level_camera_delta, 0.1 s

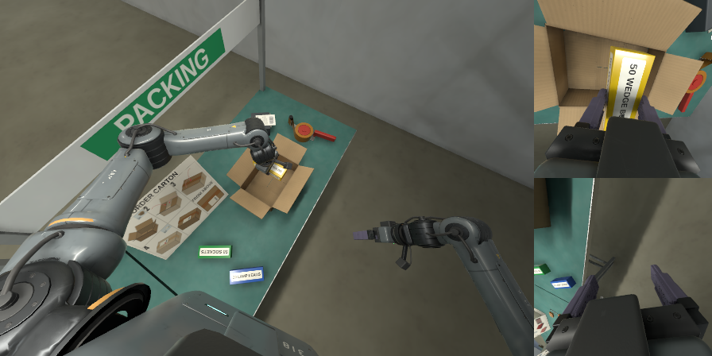R 389 726 38, -31 95 1, 95 31 -3, 94. L 14 721 335, 14 97 21, 52 -25 82, 57. Base. Head 22 69. Camera 1729, 0 93 36, 100 0 0

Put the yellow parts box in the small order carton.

R500500500 L531506537501500500491 B500500500 E499500
